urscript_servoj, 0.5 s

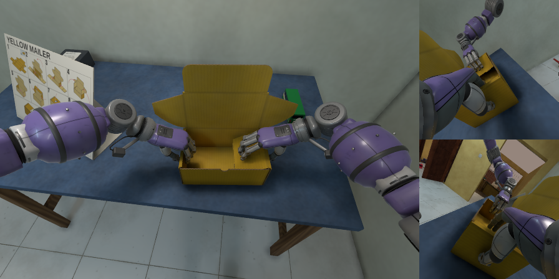R joints 51 35 -35 72 100 -75 -84, 471 -140 65, 0 32 -95, 1 95 32, 65, tips 15 10 124, 21 89 125, 4 90 125, -13 87 122. L joints 78 40 -86 78 122 -46 -80, 471 78 58, 0 -21 -98, 0 98 -21, 4, tips 15 -36 123, 20 -55 125, 4 -55 125, -12 -57 121. Torso joints 481. Base. Head 0 52. Camera 135 0 584, 62 0 -79, 0 -100 0
servoj([0.8915, 0.6143, -0.6067, 1.2602, 1.7503, -1.3011, -1.4729]) # right
rq_move(83) # right
set_thumb([0.015, 0.010, 0.124]) # right
set_index([0.021, 0.089, 0.125]) # right
set_middle([0.004, 0.090, 0.125]) # right
set_ring([-0.013, 0.087, 0.122]) # right
servoj([1.3617, 0.7043, -1.4975, 1.3601, 2.1232, -0.8086, -1.3895]) # left
rq_move(245) # left
set_thumb([0.015, -0.036, 0.123]) # left
set_index([0.020, -0.055, 0.125]) # left
set_middle([0.004, -0.055, 0.125]) # left
set_ring([-0.012, -0.057, 0.121]) # left
set_torso([0.481])
set_base([0.000, 0.000, 0.0000])
set_head([-0.0016, 0.9065])

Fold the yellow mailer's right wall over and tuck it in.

servoj([0.8921, 0.6096, -0.6115, 1.2270, 1.7382, -1.3020, -1.5010]) # right
rq_move(155) # right
set_thumb([0.015, 0.018, 0.124]) # right
set_index([0.021, 0.078, 0.125]) # right
set_middle([0.004, 0.083, 0.125]) # right
set_ring([-0.012, 0.082, 0.122]) # right
servoj([1.3554, 0.7003, -1.4973, 1.3534, 2.1240, -0.8034, -1.3933]) # left
rq_move(255) # left
set_thumb([0.017, -0.064, 0.111]) # left
set_index([0.020, -0.038, 0.118]) # left
set_middle([0.005, -0.044, 0.119]) # left
set_ring([-0.012, -0.051, 0.118]) # left
